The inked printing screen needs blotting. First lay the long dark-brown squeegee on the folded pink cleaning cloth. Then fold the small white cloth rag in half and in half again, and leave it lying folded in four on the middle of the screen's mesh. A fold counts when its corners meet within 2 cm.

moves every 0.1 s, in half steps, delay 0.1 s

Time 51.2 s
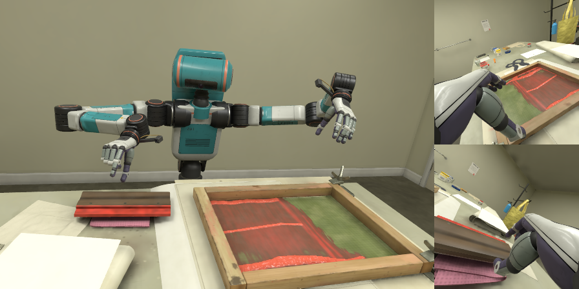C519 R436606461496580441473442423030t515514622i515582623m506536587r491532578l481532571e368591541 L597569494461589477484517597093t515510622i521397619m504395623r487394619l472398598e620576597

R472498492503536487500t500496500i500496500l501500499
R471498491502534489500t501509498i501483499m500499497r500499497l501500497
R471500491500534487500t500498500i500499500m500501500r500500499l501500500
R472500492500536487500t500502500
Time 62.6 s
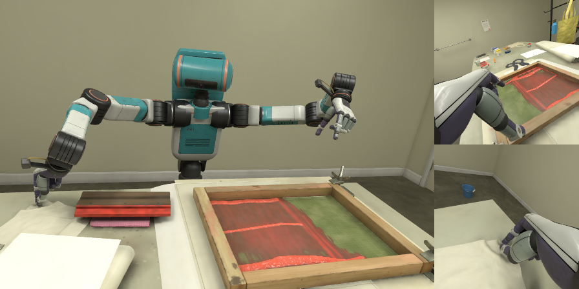C519 R387623446486598485435502576000t516545620i517557621m507533571r492528564l483531556e401569514 L597569494461589477484517597057t515504622i515401620m507464587r491469578l482468571e620576597

R502464501498496499500 Lt500489500i500510502
R500458500498492499500 Lt500489500i500511502
R500444500498490499500 Lt500490500i500511501
R502428501497486497500 L499498502t500493500i500510501
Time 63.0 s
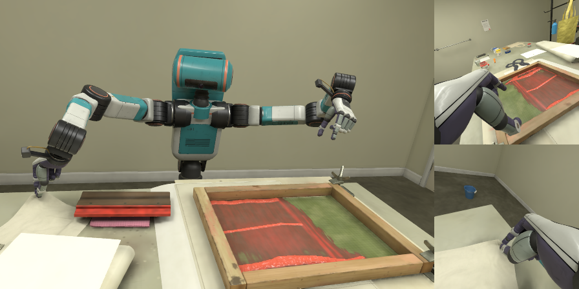C519 R387615446487598484432503573000t516545620i517557621m507533571r492528564l483531556e400565516 L597569494461589478484517597037t515491622i515414623m507464587r491469578l482468571e620576597

R503412500495482496500e497456519 Lt500494500i500506500
R505402497497478495500e504452520 Lt500496500i500504500
R508394497497476495500e510454516 Lt500495500i500501500
R505390497495478496500e515456516 Lt500495500i500499500
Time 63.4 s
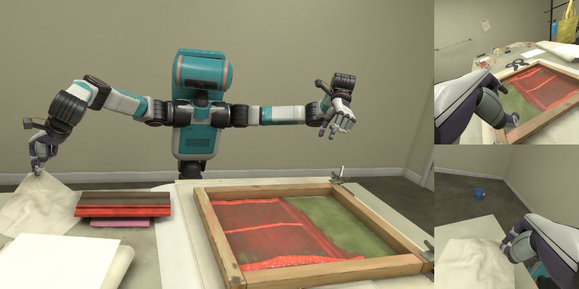C519 R388595445493598480422507563000t516545620i517557621m507533571r492528564l483531556e401555520 L597569494461589477484517597025t515484622i515423623m507464587r491469578l482468571e620576597

R507392501494478495500e517454514 Lt500499500i499500500
R513392503495476493500e520456517 Lt500499500i500500499
R522400508497472497500e520456517 L500498503t500499500i500501500
R532414512498470499500e516456521 L499498502t500498500
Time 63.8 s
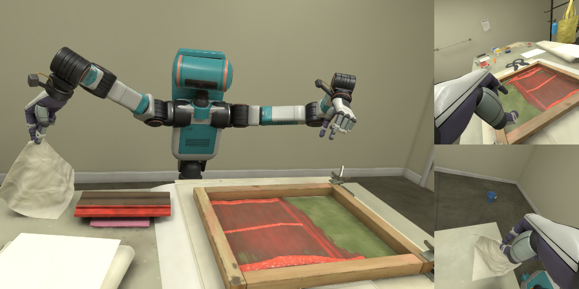C519 R391571445501597476413513547000t516544620i517557621m507533571r492528564l483531556e405545523 L597569494461589477484517597023t515481622i515423623m507464587r491469578l482468571e620577597

R541430514500468503500e509462523 Li500503500
R545444518502466507500e502468523 Lt500495499i500507500r500500499l501500499
R551458520505466510500e500472524 Lt501481495i502521497m500501497r500501496l501501497
R557464523507464511500e502472523 Lt500501500i500501500m499500500r500500499l501500500
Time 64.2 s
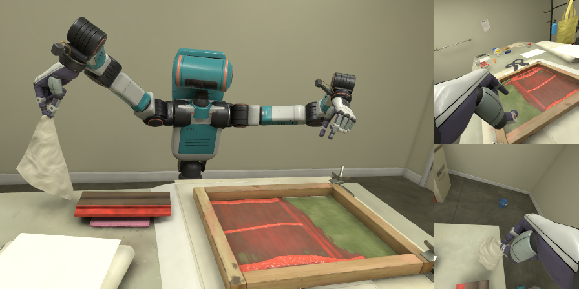C519 R400557449504598478403509524000t516545620i517557621m507533571r492528564l483531556e406538528 L597569494461589477484517597016t515477622i515427623m507464587r491469578l482468570e620576597

R561468524505464510500e502474523 Lt500505501m500500501r500500501l500500501
R566468525506464508500
R566468527506464508500
R566470527505464510500
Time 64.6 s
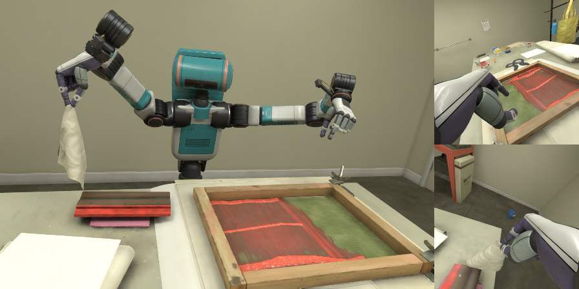C519 R414550454502599484400501497000t516545620i517557621m507533571r492528564l483531556e407533533 L597569494461589477484517597017t515478622i515427623m507464587r491469578l481468570e620577597

R566474525505464510500 L498500499i500499500
R567474523506464508500e515478516
R569474524506464508500 L500500500
R570478523507464511500
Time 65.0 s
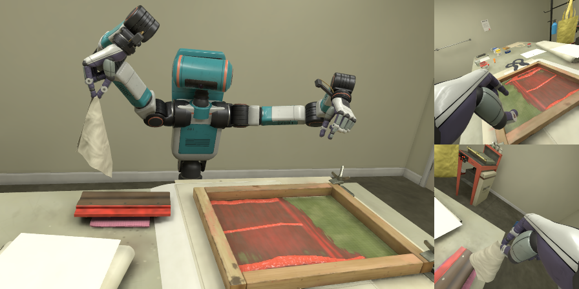C519 R429544459498599488405495470000t515544620i517557621m507533570r492528564l483531556e410528536 L597569494461589478484517597018t515479622i515426623m507464587r491469578l481468570e620576597

R575482520508466512500
R585482520511470515500t502513494e550478500
R597484519513472519500e568476498 L495498503500498503500
R601488518514472520500e579480494 L482498500501498508500
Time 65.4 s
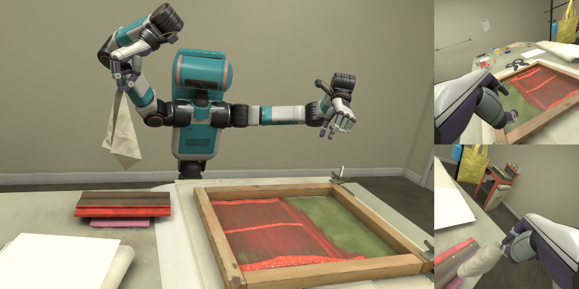C519 R446540464490599494416488447000t515544620i518557621m507533570r492528564l483531556e421524536 L597569494461589477484517597019t515479622i515426623m507464587r491469578l481468570e620576597

R600494515516474521500e585486493 L463498497500496516500
R600498512516474521500e589490494 L446498496502496523500
R602498513513474522500e591494499 L433498495502494528500
R602496513513474522500e594498501 L420498492501494533500
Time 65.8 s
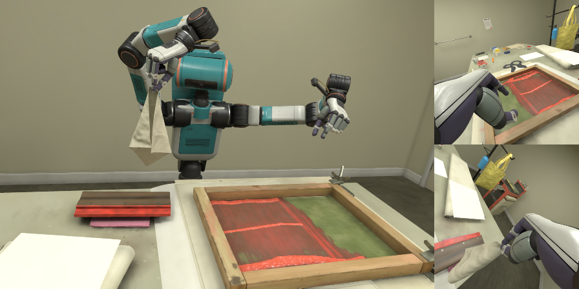C519 R468539467473596502431482430000t514544620i518556621m507533570r492528564l483531556e440522535 L587569493450584477478514597019t515479622i515426623m507464587r491469578l481468570e620577596

R602498513516472521500e598504502 L414498492501492535500
R602498513516472521500e601512505 L413496494503492537500
R602498513513474522500e603520506 L420498495503494534500
R600498515513474522500e606528509 L432498497502494528500
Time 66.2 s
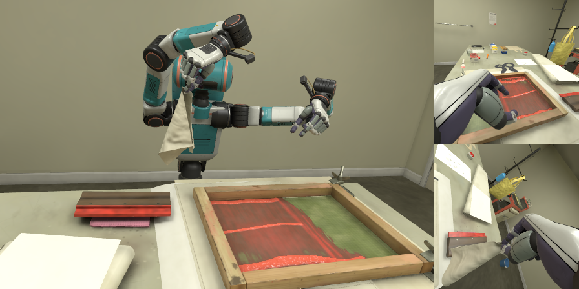C519 R490539470457590505450481415000t514544620i518556621m507533570r492528564l483531556e462524536 L568568491432568475470505595019t515479622i515426623m507464587r491469578l481468570e619578594

R599498516508476512500 L449498495500494521500
R596498514501482498500 L464500496500496516500
R582494512498488487500 L479498500501498508500
R569494512494494482500e557534510
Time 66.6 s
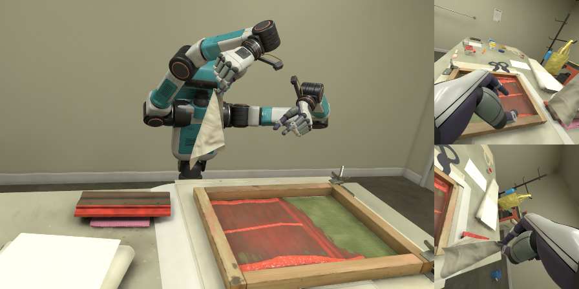C519 R511538473451587502465483408000t514544620i518556621m507533570r492528564l483531556e482532539 L557567490423558473467500594019t515479622i515426623m507464587r491469578l481468570e619578592

R552496510492496482500e537524503
R534498506493498486500e526518504
R519498503497500492500
L497498500
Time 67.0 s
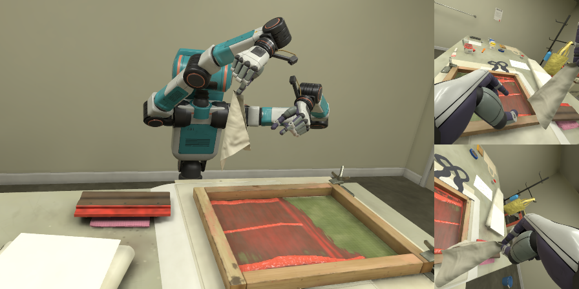C519 R522538475462592497465483408000t514544620i518556621m507533570r492528564l483531556e489536540 L557567490423558473466500594019t515479622i515426623m507464587r491469578l481468570e619578592

hold
hold
hold
hold
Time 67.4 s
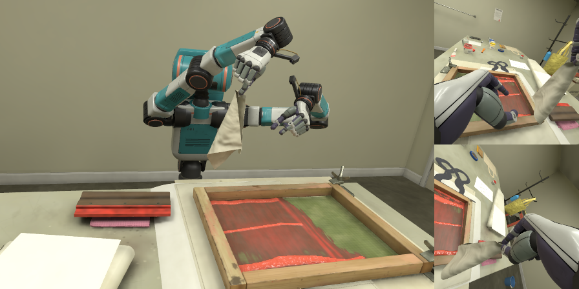C519 R522538475462593497465483408000t514544620i518556621m507533570r492528564l483531556e489536540 L557567490423558473466500594019t515479622i515426623m507464587r491469578l481468570e619578592

R499498504
R499498502
R497500497
L500500500
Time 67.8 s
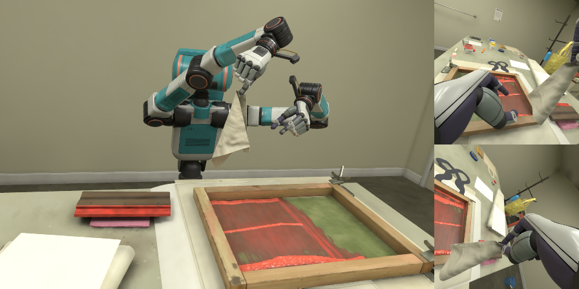C519 R523537475462593497465483408000t514544620i518556621m507533570r492528564l483531556e489536540 L557567490423558473466500594019t515479622i515426623m507464587r491469578l481468570e619578592

hold
hold
L500498500
hold
